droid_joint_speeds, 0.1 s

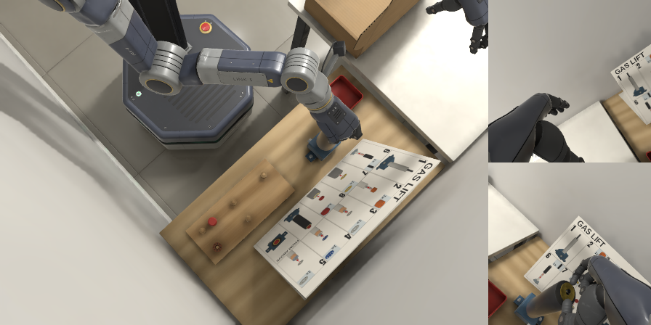R joints -18 33 -16 75 -9 -72 29, 577 17 224, 4 1 -100, 100 9 4, 15, tips 16 26 107, 17 67 108, 6 45 62, -10 43 56, -22 42 50. L joints 3 54 12 81 -2 -98 -14, 618 275 405, 0 0 -100, -100 0 0, 96, tips 15 12 123, 21 -106 124, 4 -106 125, -13 -107 122, -28 -104 102. Torso joints 686. Camera 613 -333 1351, -12 13 -98, 73 68 0

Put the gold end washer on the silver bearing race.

[0.00, -0.02, 0.00, 0.00, -0.01, 0.03, 0.00, 1.00, 0.000, 0.000, 0.000, 0.000, 0.000, 0.000, 0.000, 0.000, 0.000, 0.000, 0.000, 0.000, 0.000, 0.000, 0.000, 0.00, 0.00, 0.00, 0.00, 0.00, 0.00, 0.00, 0.00, 0.000, 0.000, 0.000, 0.000, 0.000, 0.000, 0.000, 0.000, 0.000, 0.000, 0.000, 0.000, 0.000, 0.000, 0.000, 0.000]
